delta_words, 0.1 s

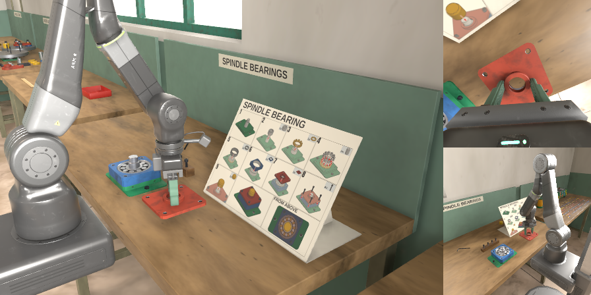R -132 498 941, 0 100 0, 19 0 -98, 55. Base. Camera 576, -1 37 93, 100 2 0

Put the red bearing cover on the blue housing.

R left 25 up 17 away 42 tipaway 0 close 10 B500500500
